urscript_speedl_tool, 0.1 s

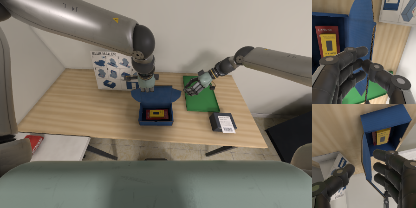R 197 490 441, -70 72 -3, -10 -14 -98, 29, tips 0 -24 145, 23 23 147, 0 23 147, -23 23 147. L -43 419 398, -1 91 41, 1 -41 91, 0, tips 0 5 143, 23 -3 146, 0 -9 148, -23 -2 146. Base. Head 0 56. Camera 698, 0 83 56, 100 0 0

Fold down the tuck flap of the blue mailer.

speedl(in_tool([0.002, -0.006, 0.000, 0.00, 0.00, 0.00]), a=5) # right
rq_move(195) # right
set_thumb([0.000, 0.000, 0.000]) # right
set_index([0.000, 0.000, 0.000]) # right
set_middle([0.000, 0.000, 0.000]) # right
set_ring([0.000, 0.000, 0.000]) # right
speedl(in_tool([0.009, 0.011, 0.013, 0.00, 0.00, 0.00]), a=5) # left
rq_move(255) # left
set_thumb([0.000, 0.000, 0.000]) # left
set_index([0.000, 0.000, 0.000]) # left
set_middle([0.000, 0.000, 0.000]) # left
set_ring([0.000, 0.000, 0.000]) # left
set_base([0.000, 0.000, 0.00])
set_head([0.00, 0.00])
